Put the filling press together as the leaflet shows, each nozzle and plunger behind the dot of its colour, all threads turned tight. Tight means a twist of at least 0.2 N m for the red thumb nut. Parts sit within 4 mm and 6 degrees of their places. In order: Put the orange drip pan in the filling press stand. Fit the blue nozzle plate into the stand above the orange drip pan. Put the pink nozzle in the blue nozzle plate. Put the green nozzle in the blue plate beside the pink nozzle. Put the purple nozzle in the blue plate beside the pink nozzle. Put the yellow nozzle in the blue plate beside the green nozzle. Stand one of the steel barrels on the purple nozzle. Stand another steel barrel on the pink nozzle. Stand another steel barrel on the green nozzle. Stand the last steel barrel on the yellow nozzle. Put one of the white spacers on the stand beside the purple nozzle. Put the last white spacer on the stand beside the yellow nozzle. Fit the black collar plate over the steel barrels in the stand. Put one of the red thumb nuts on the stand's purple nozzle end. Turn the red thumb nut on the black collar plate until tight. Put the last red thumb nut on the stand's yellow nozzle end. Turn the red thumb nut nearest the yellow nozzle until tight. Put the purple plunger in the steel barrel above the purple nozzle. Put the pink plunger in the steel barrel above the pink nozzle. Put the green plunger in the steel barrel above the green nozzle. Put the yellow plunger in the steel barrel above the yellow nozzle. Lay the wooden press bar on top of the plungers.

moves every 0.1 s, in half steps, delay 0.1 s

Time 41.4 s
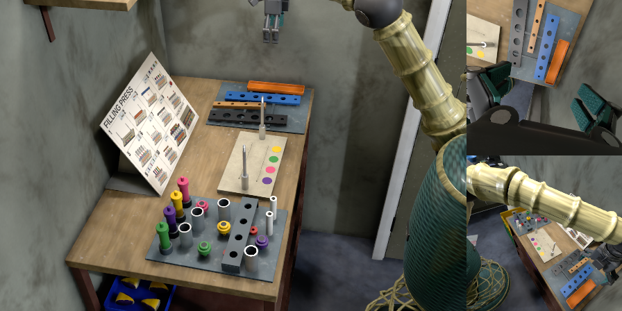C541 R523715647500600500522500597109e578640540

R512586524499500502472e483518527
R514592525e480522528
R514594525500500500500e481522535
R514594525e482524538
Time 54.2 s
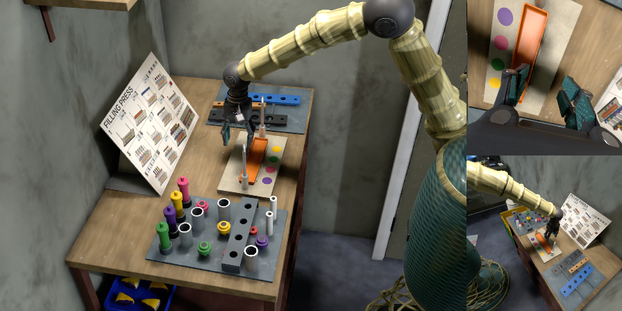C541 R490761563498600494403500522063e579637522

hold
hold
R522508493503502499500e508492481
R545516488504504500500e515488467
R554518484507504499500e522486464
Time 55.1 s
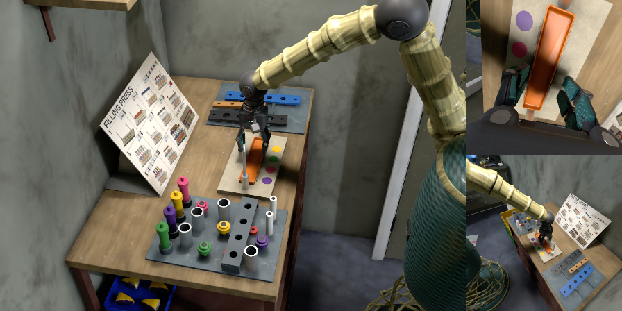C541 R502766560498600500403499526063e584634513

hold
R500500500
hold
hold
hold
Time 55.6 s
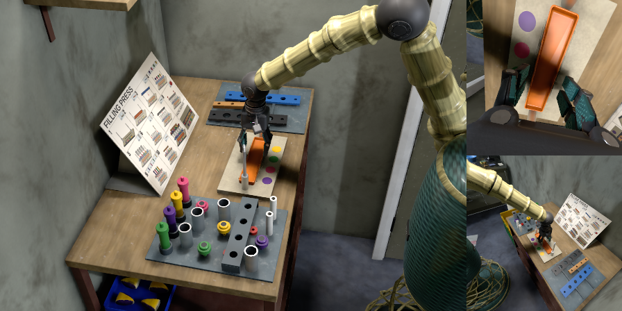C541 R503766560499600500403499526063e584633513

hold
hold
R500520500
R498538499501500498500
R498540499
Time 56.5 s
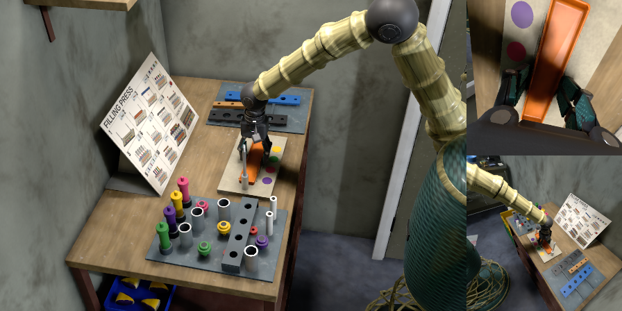C541 R503775560500600500404500526063e579636515

hold
R501498498500500500482
hold
hold
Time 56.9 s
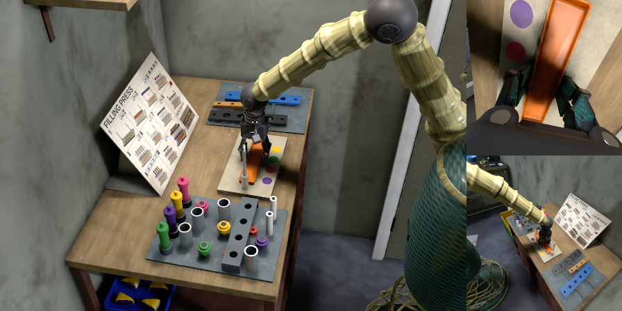C541 R503775559500600500403500526051e579637516

R500504500
Re497502494
hold
hold
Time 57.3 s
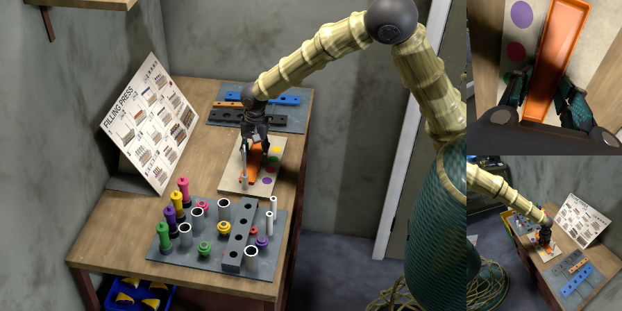C541 R503775559500600500403500526049e579637515

R500478500
R500450500
R501418498e543476480
R501402498e548474474
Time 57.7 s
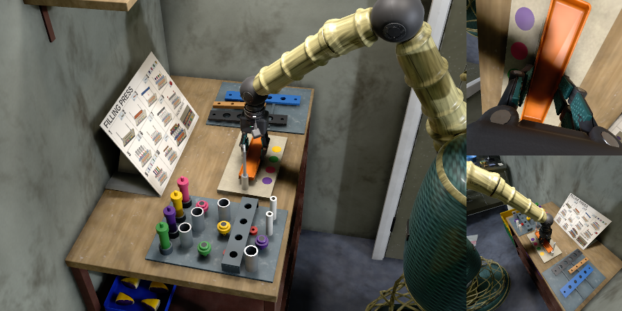C541 R503768559500600500404500526049e582635514

R500396500e549474476
R500396500e548476482
R500396500e544480485
R500396500e542482486
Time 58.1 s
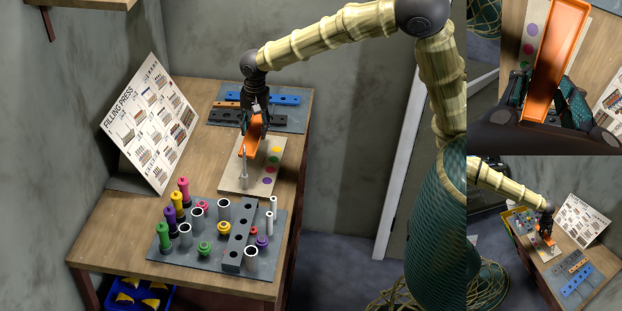C541 R503745559500600500403500526049e593629508

R498402499e537486490
R497412501e529488493
R486436504e512496499
R477462506e492502507
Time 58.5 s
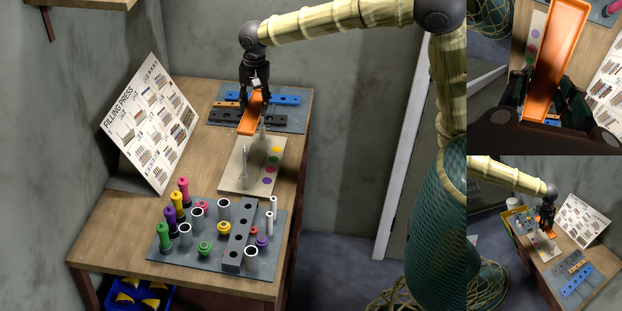C541 R503724560500600500403499526049e601626506

R468490508e478508511
R466510509e470510514
R463528510e462516516
R462544512e457520518
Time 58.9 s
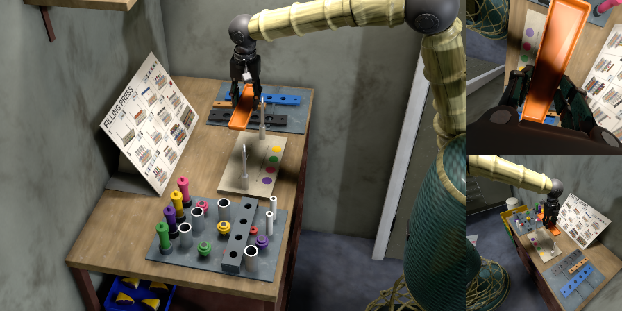C541 R496723561500600500403500526049e597627508

R468568508e456522515
R481590506e457522513
R492600502e459520512
R497602501e461520513
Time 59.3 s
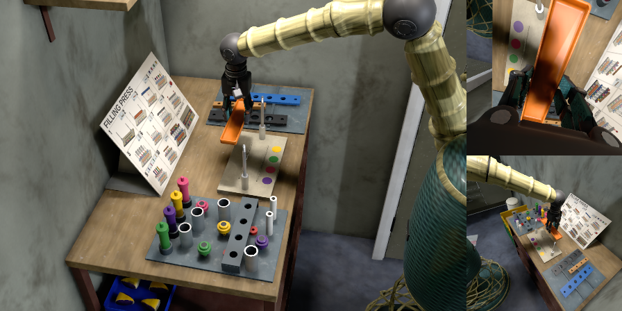C541 R490740563500600500404500526049e587632512

R501602498e462522512
R503596499e462524512
R500576500e469520511
R501556498e476516510
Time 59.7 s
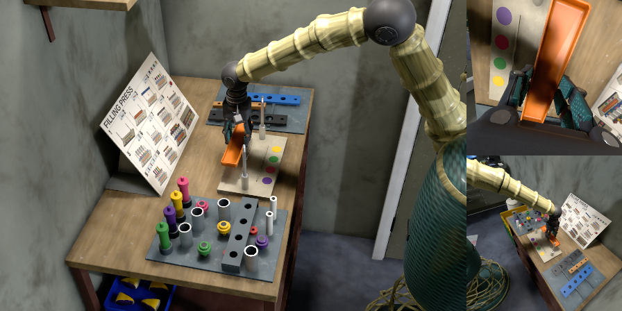C541 R490759563500600500403500526049e578637515

R501536498e483512507
R501522498
hold
R500502500
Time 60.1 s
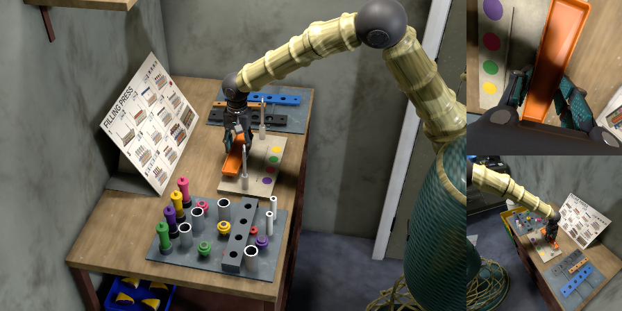C541 R490769563500600500404500526049e574640516

hold
hold
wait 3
R522500493
R543500487
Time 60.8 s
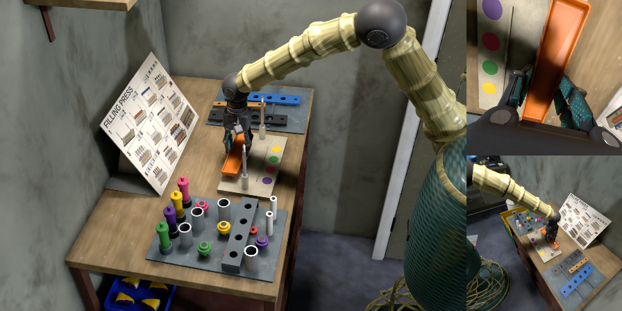C541 R489769563500600500404500526049e574640516

R553496485
R550496486e531480489
R535504489498500499500e518488492
R522510493
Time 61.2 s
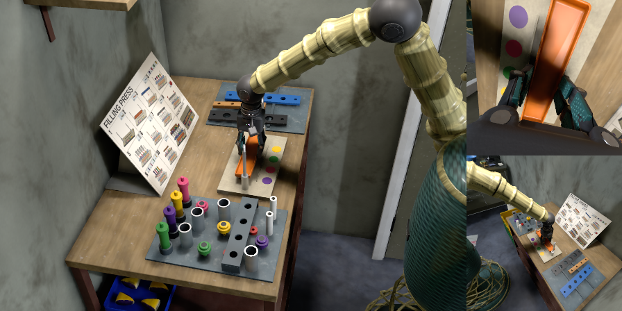C541 R501769560499600500404499526049e581635514

R511514497
R504516500
R501518498
R501518498
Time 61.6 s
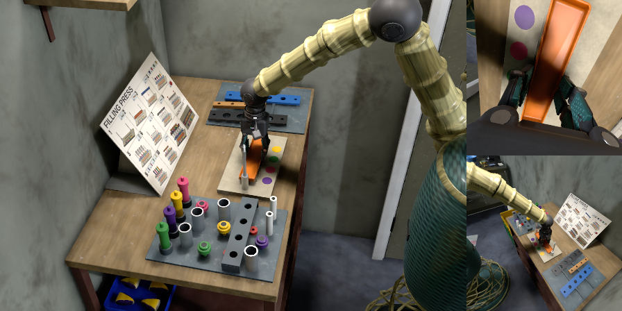C541 R503773560500600499403500526049e581635515

R500516500
R500510500
R500504500
hold
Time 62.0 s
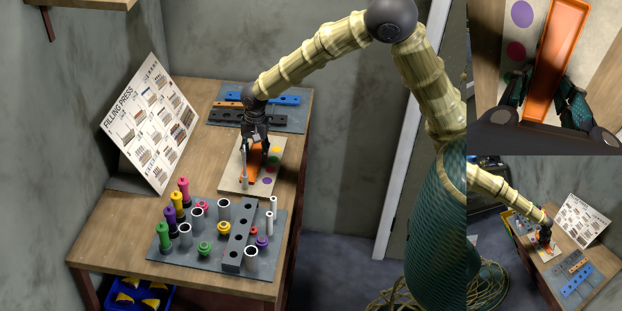C541 R503775560500600499403500526049e579636516

hold
R500502500500500500510
R500502500500500500507
hold
hold
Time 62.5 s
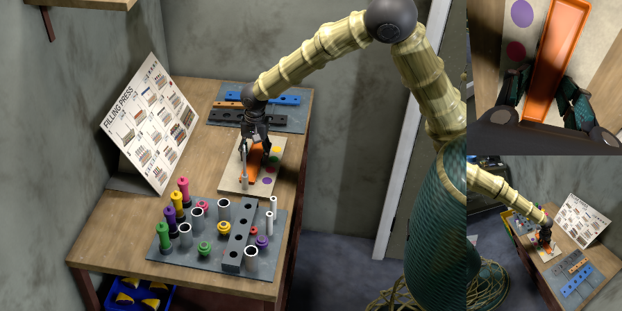C541 R503776560500600499403500526059e579636516

hold
hold
R501474498
R501446498e528484481
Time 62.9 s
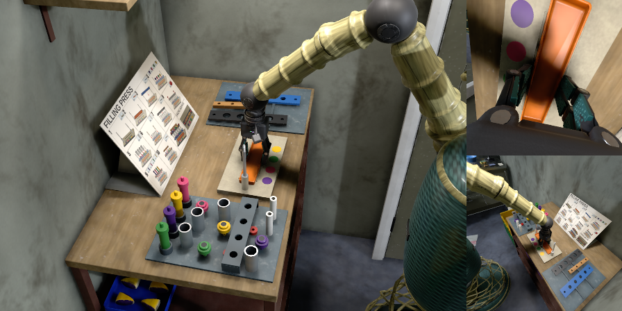C541 R503775560500600499403500526056e579636516

R501418498e540478476
R500402500e548474478
R500396504500502500500e549474481
R501398512500506500500e545478483
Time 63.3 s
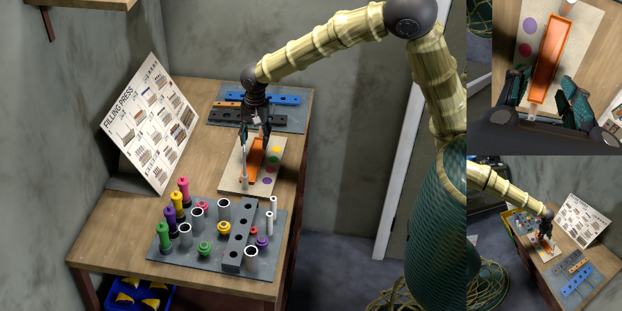C541 R503756560500600500404500526056e588631511

R503404529500514500500e532486490
R506416548498524499505e520490497
R509440564498532499500
R509462573500534500500
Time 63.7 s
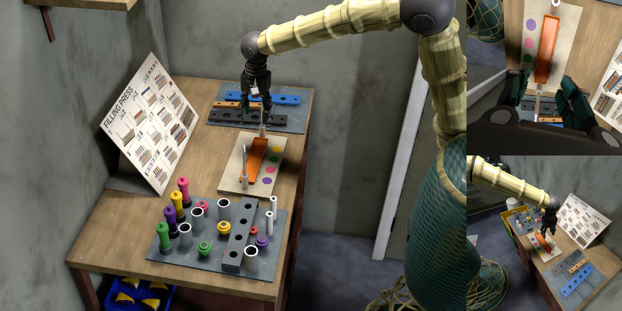C541 R504736568499600499408500539060e596628509

R508476574501536498500
R508480574501538498500e478510516
R508482574500536500500e476512515
R511482574502536501500
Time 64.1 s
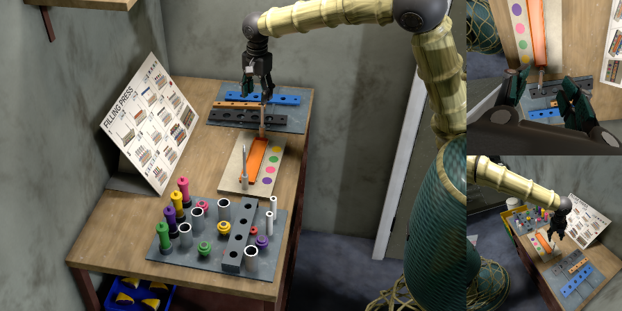C541 R506731584500600499423500563061e593629513

R511488574503536499500
R511498574501536498500
R508512574500536500500
R508528574502536501500e462522532
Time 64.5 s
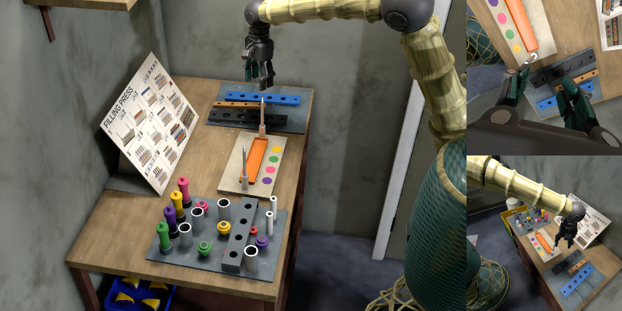C541 R508729601500600499443501582061e588631519

R508542574502536501500e455526533
R509556573500536500500e454530539
R511566574500536500500
R510572575503536499500
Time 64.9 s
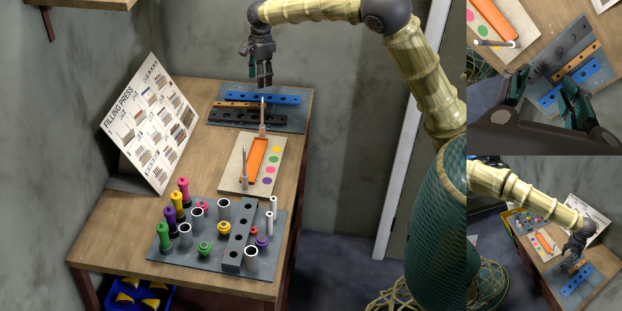C541 R510740617500600499469501595061e579637527

R509572573503536499500
R509572573502536501500
R509572573502534501500e457544552
R509568568502532501500e458548548
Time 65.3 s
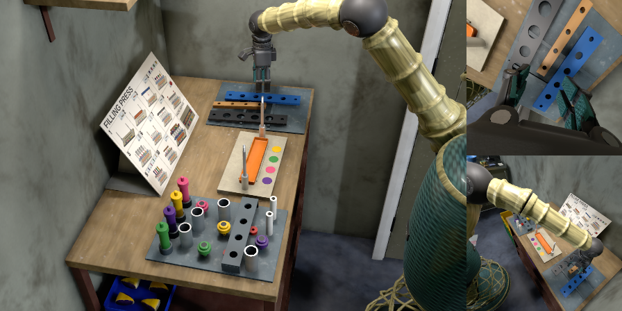C541 R512756634500600499496501600061e570645540

R505556555500528500500e468540542
R505540541502520501500e476530532
R504524527502514501500
R503514515502508501500
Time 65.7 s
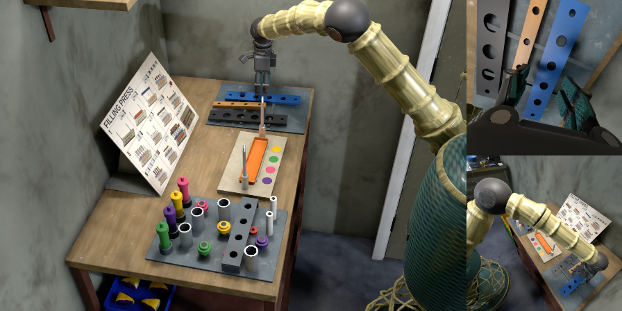C541 R514767646500600499515501599061e562654549

R502506505
hold
hold
hold
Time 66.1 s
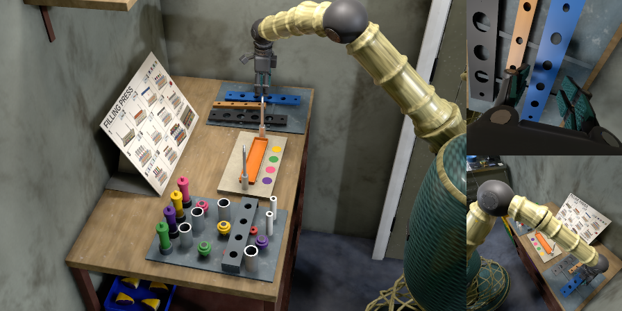C541 R514768647499600500517500598061e561655551

hold
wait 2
R500520500498500499500
R500538500
R499538502
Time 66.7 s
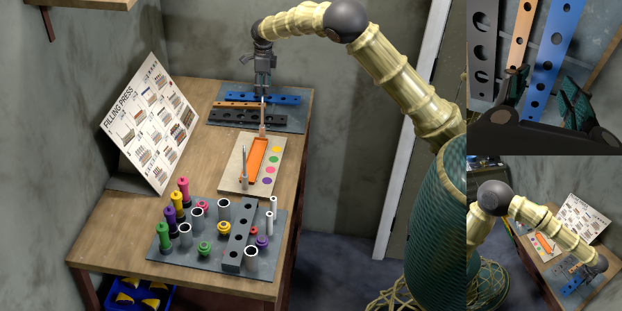C541 R514770647499600499517501598061e561656552

R500526500
R500516496
R499512497
hold
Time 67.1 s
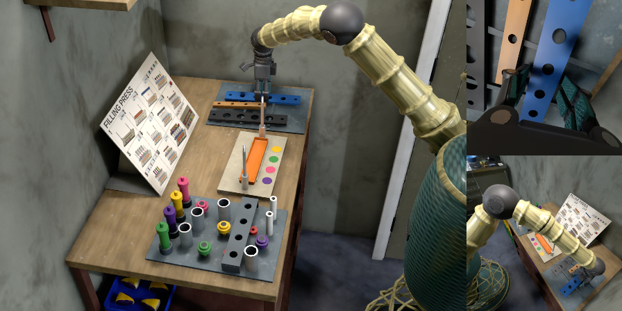C541 R514777647500600499517501598061e560658554

hold
R501498498500500500483
hold
hold
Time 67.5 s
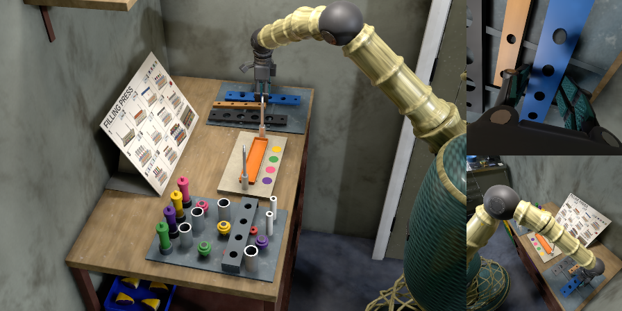C541 R514778647500600499517501598057e559659554

hold
hold
hold
R500476496500498500504e503492486
R500450487500494500500
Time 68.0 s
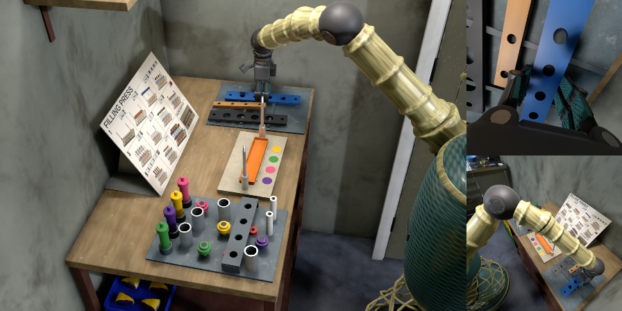C541 R514778647500600499517501598051e559659554

R501428464500482500500
R504416446500470500500
R504412437500466500500e544446444
R505416435500466500500
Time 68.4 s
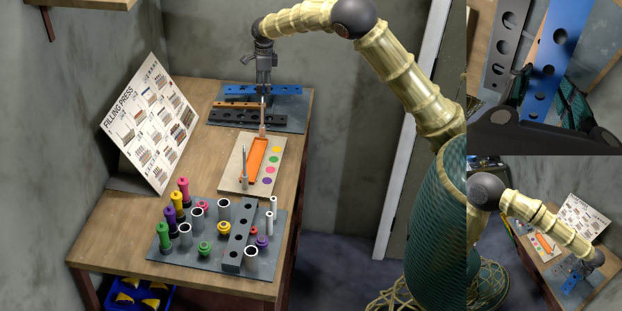C541 R514761639499600499501501600051e565650547

R503418436500466500500
R503416436498464499500
R503414436498464499500e550460452
R504418434498464499500e549464451
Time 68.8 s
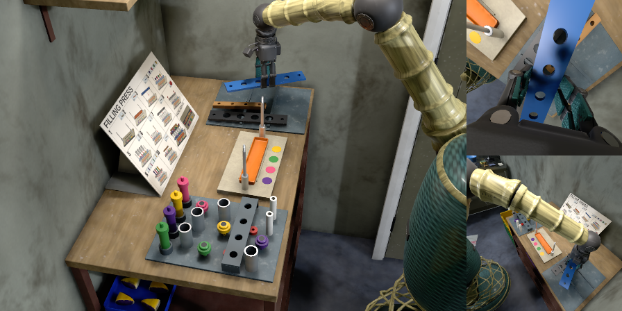C541 R515746626499600499477500597051e577639535

R504428434498464499500
R503438436500464500500
R504452437500466500500
R503466436498466499500
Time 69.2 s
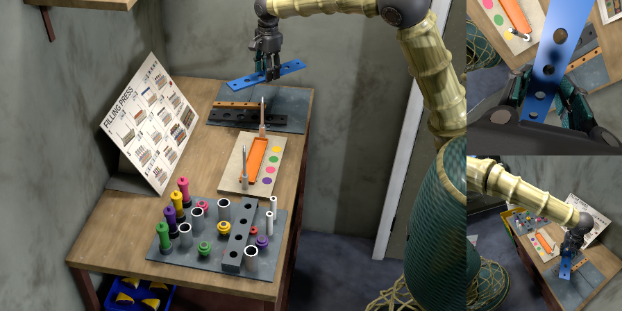C541 R516730612500600500451500587051e588631525

R503482436498464499500e535482473
R502494437500464500500e532484474
R503504436500466500500e534486479
R504506437497466501500e532486483
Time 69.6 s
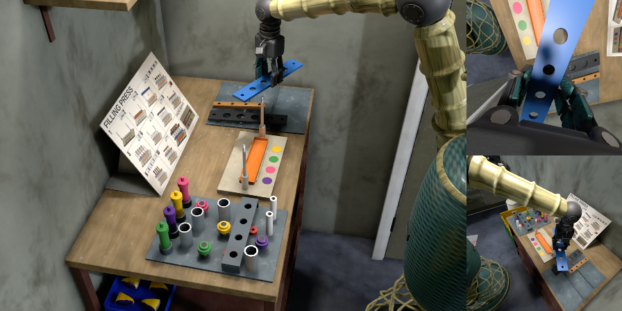C541 R516725598500600500429500571051e596627518

R504508437497464501500
R503508436500464500500
R503508436500466500500
R502508440498468499500
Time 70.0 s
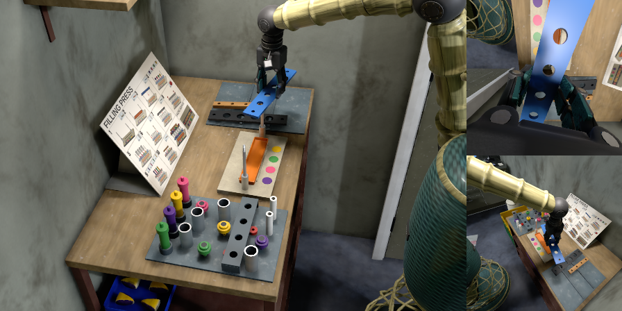C541 R517727584500600499413500549051e604624514

R503506452498474499500e522494493
R503504465499480502500e515496492
R502502476499486502500
R501500485500492500500
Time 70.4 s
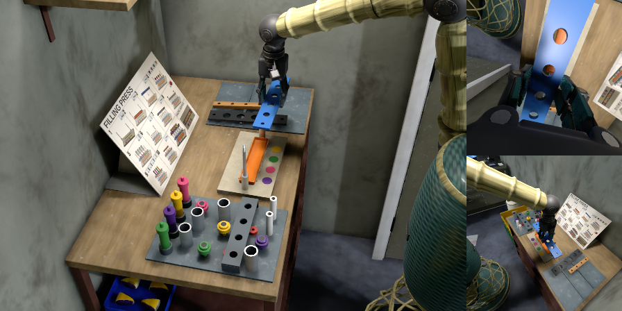C541 R517729572500600499404500529051e609622512

R499500493
hold
R500498500
hold
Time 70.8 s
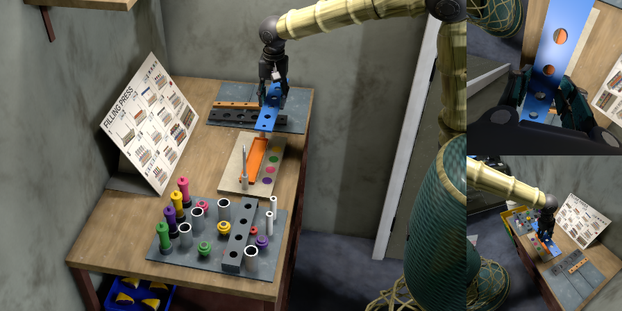C541 R517729571500600499404500526051e609622511

hold
hold
hold
R483500484
R467500469
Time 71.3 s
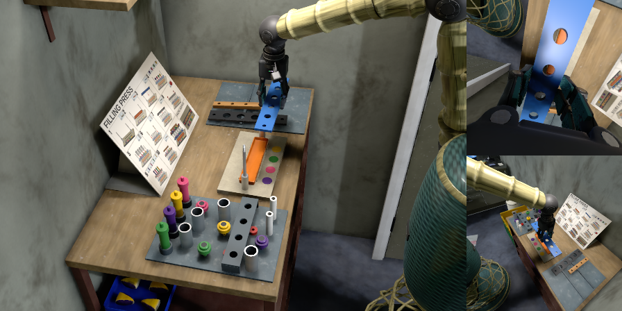C541 R517729571500600499404500527051e609622512

R456500459
R454498455498498499500e469514481
R456498459
R459502462500500500500
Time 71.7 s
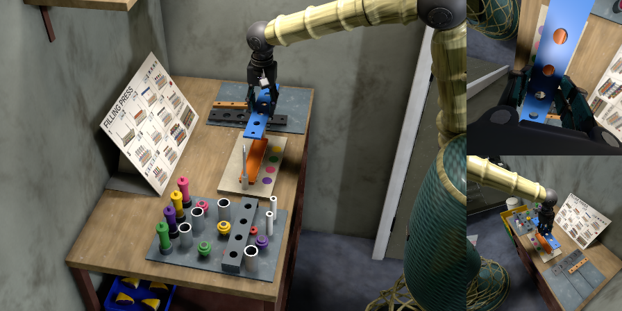C541 R509729563501600499404501526051e604624508

R471512473
R485520485
R496522495
R500518500
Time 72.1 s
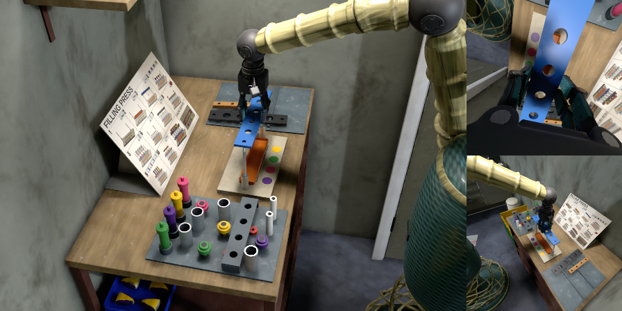C541 R502732557501600499404501526051e599627506

R500512500
R501506498
R501502498
R500500500
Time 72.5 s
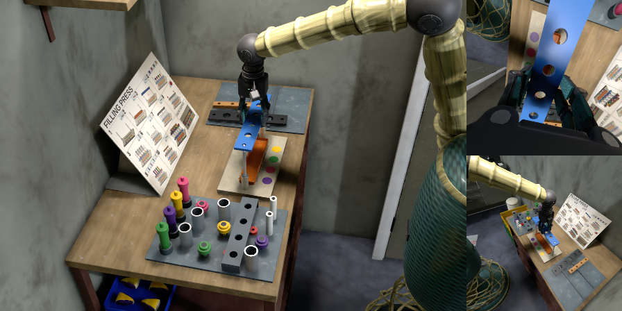C541 R502735557501600499404501526051e598627506

hold
hold
hold
hold
R501508498
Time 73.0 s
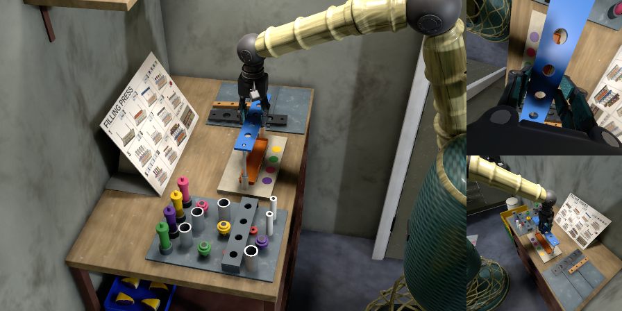C541 R502735557501600499404501526051e598627507

R501518498
R500520500e488506498
R500518500
R501512498
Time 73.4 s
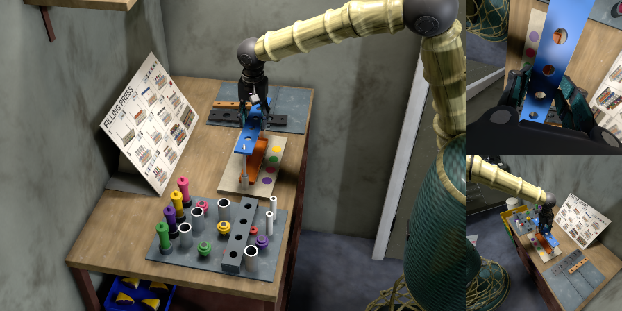C541 R502738557501600499404501526051e597628506

R501508498
hold
hold
hold
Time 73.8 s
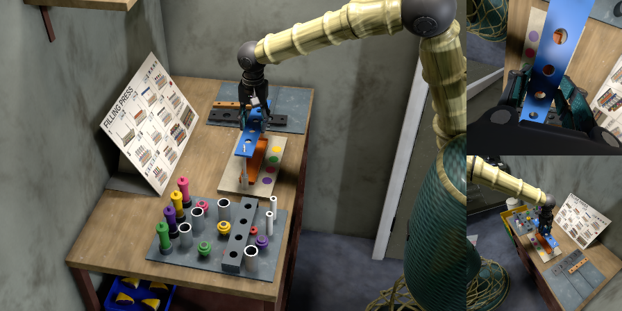C541 R502741557501600499403501526051e596628507

R500520500
R500542500
R500556500e474512506
R500558500e471514507
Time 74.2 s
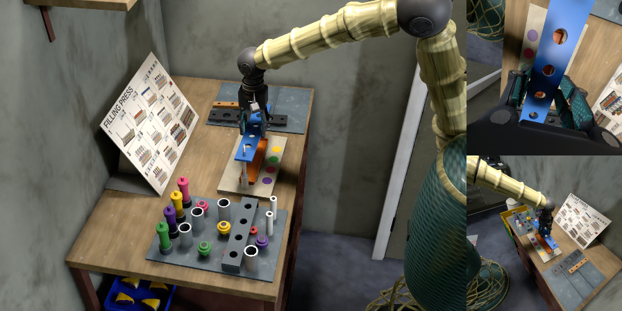C541 R502747557501600499403501526051e594629508

R501558498e472514510
R503556499e472514510
R502544501e477512508
R500530500
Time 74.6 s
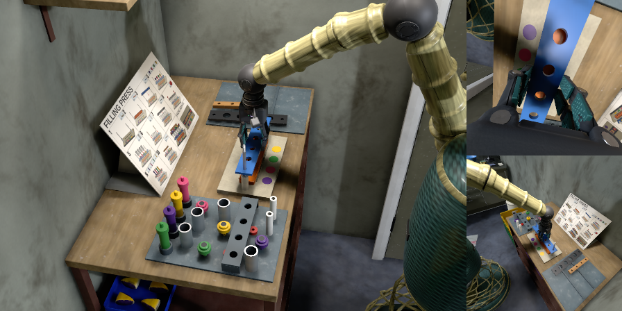C541 R502760557501600499404501526051e587632509

R501520498
R501512498
hold
hold
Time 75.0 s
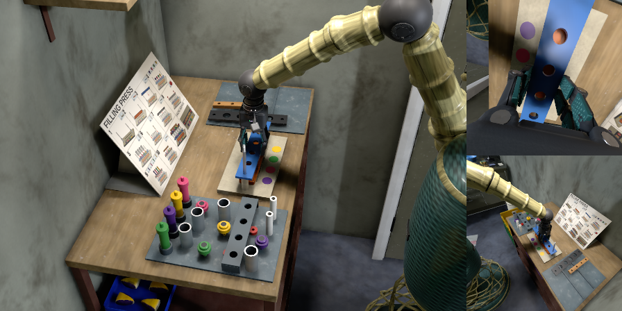C541 R502763557501600499404501526051e585633510

R500500500
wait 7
R500500500500500500510
R500500500500500500507
hold
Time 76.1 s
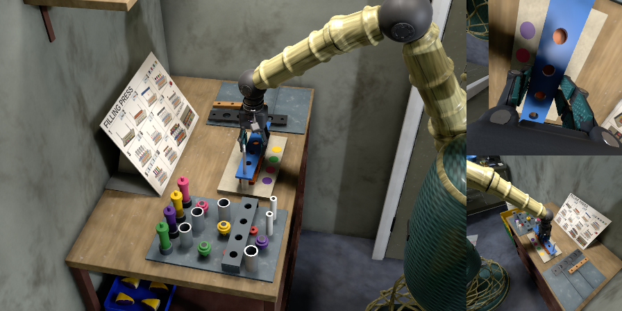C541 R502763557501600499404501526060e585633511

hold
hold
hold
R501478498
R501452498
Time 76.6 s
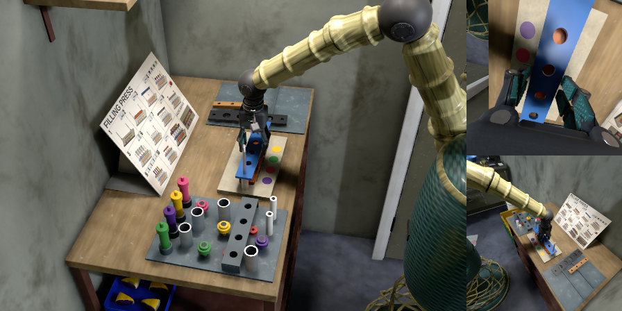C541 R502763557501600499404501526059e585633511

R499424497e534484484
R495408493e536482479
R483406477498504499500e539482491
R470414459498506499500e530486500
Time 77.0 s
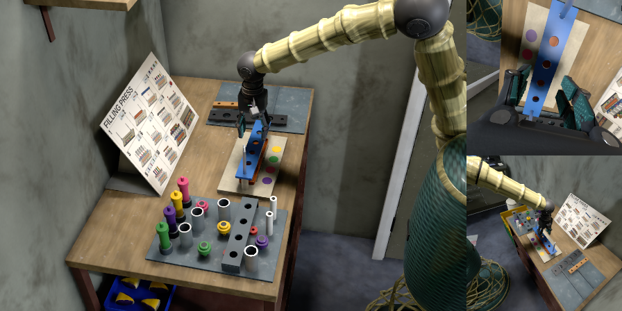C541 R501745555501600499404501527059e592629507

R458434443501508498500e513494500
R446450431501510498489e499500502
R439466422500510500500e488504510
R439478420500510500500e483508516
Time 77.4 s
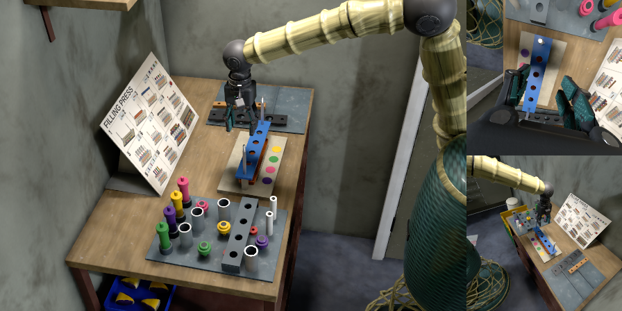C541 R493732544501600499405502532059e596628507

R441500423500512500500e470514514
R441524423499512502500e460520515
R447550429499510502500e452522522
R452568438499508502500e448528517
